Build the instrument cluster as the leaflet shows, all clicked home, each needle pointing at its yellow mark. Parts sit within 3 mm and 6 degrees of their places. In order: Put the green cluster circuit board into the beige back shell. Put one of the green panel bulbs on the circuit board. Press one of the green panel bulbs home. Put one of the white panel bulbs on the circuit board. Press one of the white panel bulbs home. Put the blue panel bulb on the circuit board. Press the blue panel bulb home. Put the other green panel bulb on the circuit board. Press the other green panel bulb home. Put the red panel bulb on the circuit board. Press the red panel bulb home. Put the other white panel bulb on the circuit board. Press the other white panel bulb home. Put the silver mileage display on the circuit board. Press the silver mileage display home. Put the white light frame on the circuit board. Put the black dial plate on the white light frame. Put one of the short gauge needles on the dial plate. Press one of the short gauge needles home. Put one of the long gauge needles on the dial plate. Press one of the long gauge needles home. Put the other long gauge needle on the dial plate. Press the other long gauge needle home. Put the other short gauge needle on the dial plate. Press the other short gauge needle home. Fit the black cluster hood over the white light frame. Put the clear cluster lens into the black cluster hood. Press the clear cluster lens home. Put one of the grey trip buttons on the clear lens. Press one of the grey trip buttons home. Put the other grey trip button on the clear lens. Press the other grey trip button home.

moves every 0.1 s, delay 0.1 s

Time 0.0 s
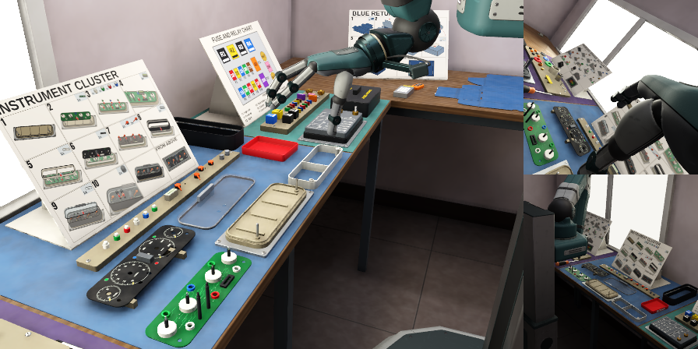C526 R518567440454588486414452481096t515488623i521606624m504606625e538451449

hold
Rm500498500
Ri498500500m500481499
Ri496500500m500456485
Ri495500500m501444462
Ri496500500m502457456
Rm502480467
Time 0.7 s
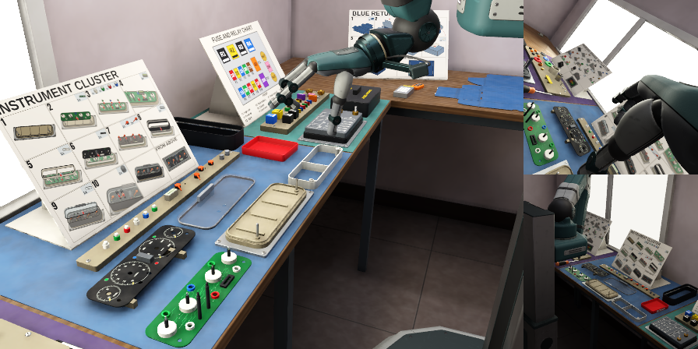C526 R518567440454588486414452481074t515488623i517605624m505549593e538451449

hold
Rm501498493
Rt500501501i500498501m500500495
R497499506500502500500t500511502i500484500
R493499515500505499500t500512502
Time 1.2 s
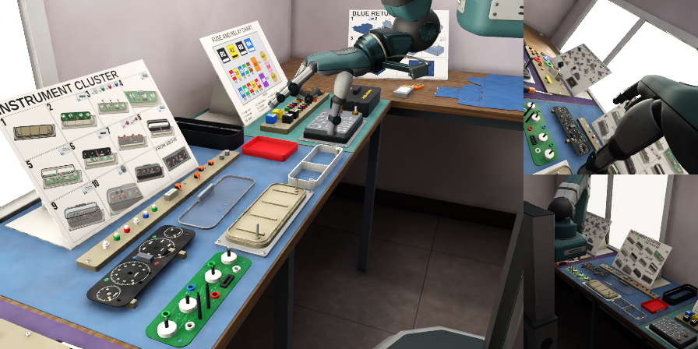C526 R518567440454588486414452482068t515489623i516601625m506544575e538451450

R488498527501508498500t500514501
R482496539501512498500i500490487
R481495548501514497500i500488484
R483494553501515497500t500501497i501490485
R486494555501515497500t500505493i501492493
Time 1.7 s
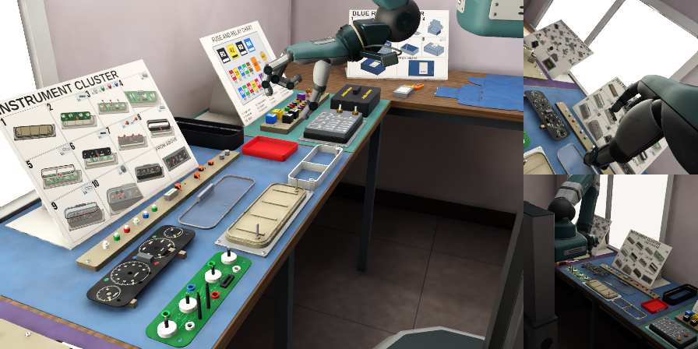C526 R510565461456590496410456500042t515504624i516578610m506544574e539444466

R490494556501515497500t500511485i500497498
R493493557501515496500t500511484i500497500
R497492557501515496500t500510488
R500492557500514497500t500502500i501496499
R503492557500514497500t500507502i502490497m500500498
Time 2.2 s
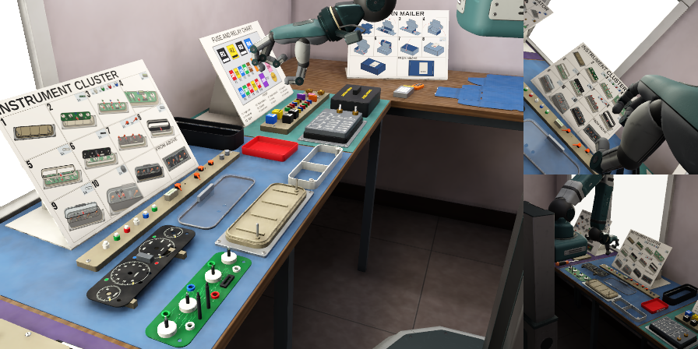C526 R506562490462592507411462524026t516518608i517573608m506544574e546436484

R506491557500514497500t500503498i500499500m500499500
R510491557500514497500t501509494i501495498m500500498
R514491556500514497500t501497496i499506501m500500501
R517490555500514497500t500498499i499503501
R521489554500514497500i499505502
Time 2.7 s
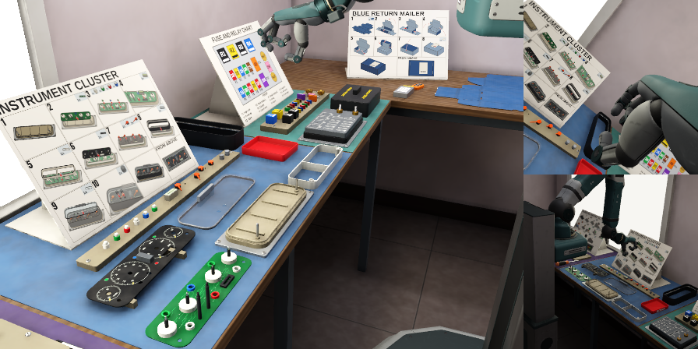C526 R512557518470594515418467546021t517521606i517571607m506544574e558429498

R523489553499514497500
R526489552499514497500
R528489550499513497500t501500500
R532489548499513497500
R535488546499514497500
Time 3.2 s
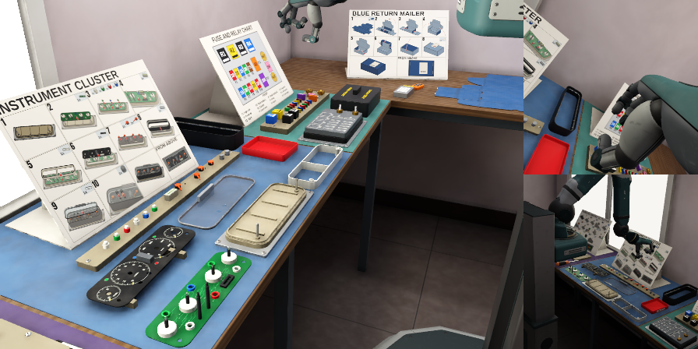C526 R525552544479596519430472566023t516520606i517573608m506544574e572423506

R538488543499513497500
R540488541499513497500
R542488540498513498500
R543487538498514498500
R546487535498513498500
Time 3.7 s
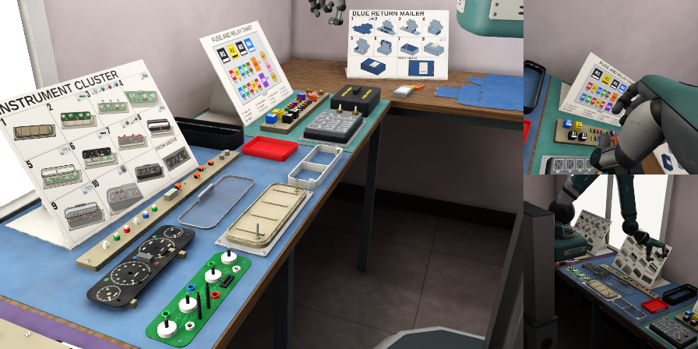C526 R545545565488597519447477582023t517521606i517573608m506544574e586418508

R548486532498513498500
R550486529498513498500
R551486526498513498500
R553486523498513498500
R554486520498513498500
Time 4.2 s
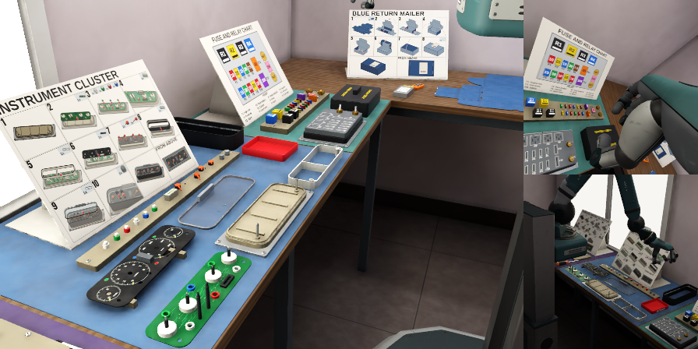C526 R570538579495598517467482593023t517521606i517573608m506544574e599413506

R555486517498513498500
R556485515498513498500
R556485511497513498500
R556485507497513498500
R557484504497513499500
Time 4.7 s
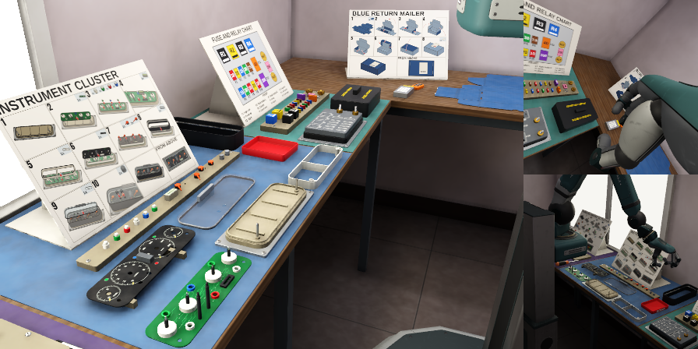C526 R598531585500599513489487599023t517521606i517573608m506544574e609409501

R557484501497513499500
R557484498497513499500
R557484496498512499500
R557484492498512499500
R556484488497513499500
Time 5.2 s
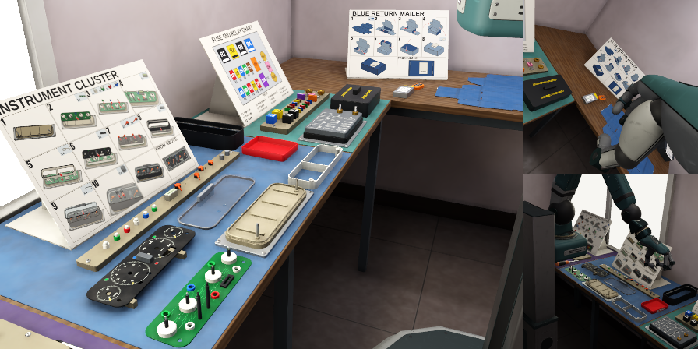C526 R626522584503600508512492599023t517521606i517573608m506544574e616406492

R555483485497513500500
R554484482497513500500
R550485480497512500500
R545486480497511500500
R536488483498509500500
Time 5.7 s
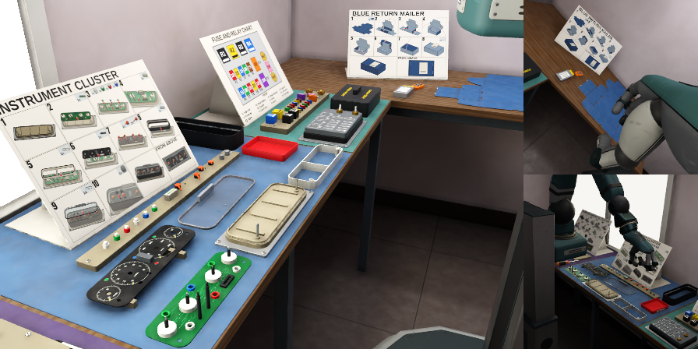C526 R651514575503600502534497594023t517521606i517573608m506544574e618405484

R526491488498506499500
R516496492499503499500
hold
hold
hold
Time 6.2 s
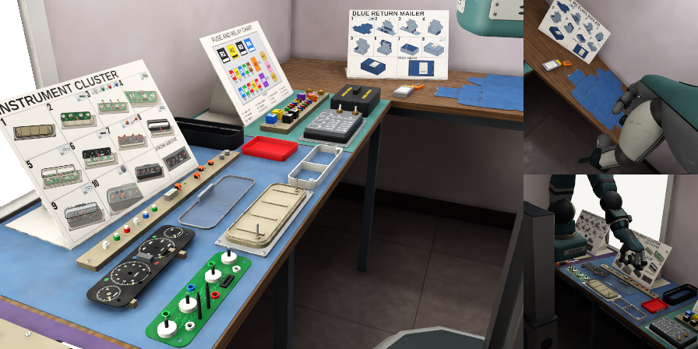C526 R658512571504600501540498592023t517521606i517573608m506544574e619404481

hold
R501501500
R500503500e500504500
R500507500e500508500
R500511500e500512500
R500514500e500515500
R500518500e500519500
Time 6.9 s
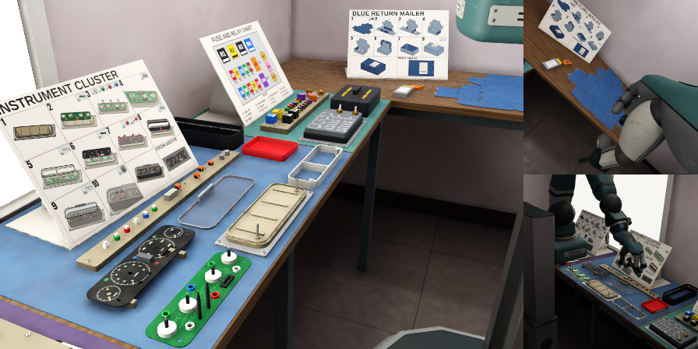C526 R659515571504600501540498592023t517521606i517573608m506544574e619409481

R500521500e500521500
R500525500e501522502
R500526500e502522503
R500525500e501522502
R500523500e501522501
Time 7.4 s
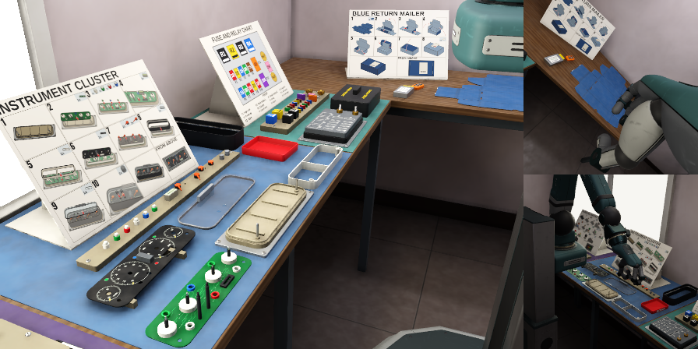C526 R659528571504600501540498592023t517521606i517573608m506544574e619420482

R500522500e500522500
R500521500e500522500
R500521500e500521500
R500520500e500521499
R500521500e500521500
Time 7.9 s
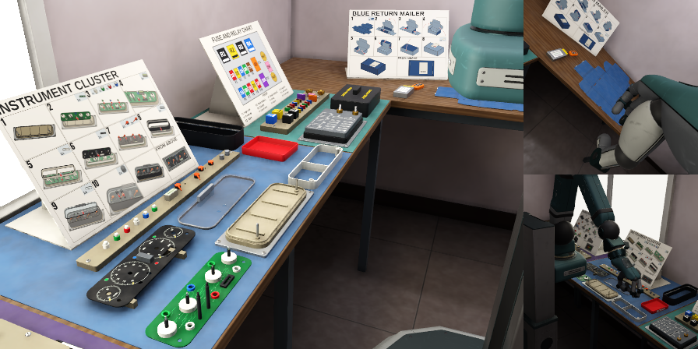C526 R659539571504600501540498592023t517521606i517573608m506544574e619431483

R500520500e500521500
R500520500e500520499
R500521500e500521500
R500521500e500521500
R500521500e500521500
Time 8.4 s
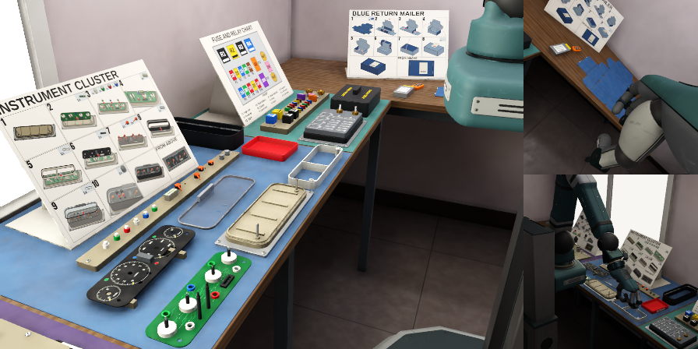C526 R659550571504600501540498592023t517521606i517573608m506544574e619443483

R500520500e500521499
R500521500e500521500
R500521500e500521500
R500521500e500521500
R500520500e500521499
